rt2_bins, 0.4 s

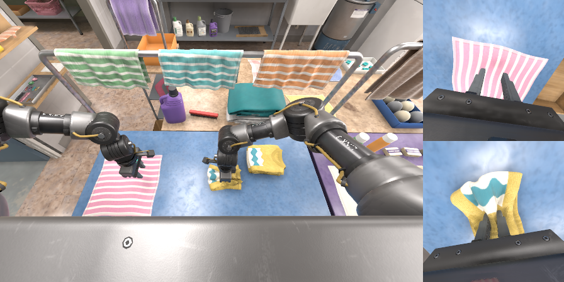R 384 -59 881, 0 0 -100, 100 -1 0, 15. L 377 309 962, 0 0 -100, -100 2 0, 36. Base. Head 0 58. Camera 118 0 1626, 53 0 -85, 0 -100 0

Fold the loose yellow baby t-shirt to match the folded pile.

0 128 128 135 128 127 128 229 128 128 128 128 128 128 171 128 128 128 128 128
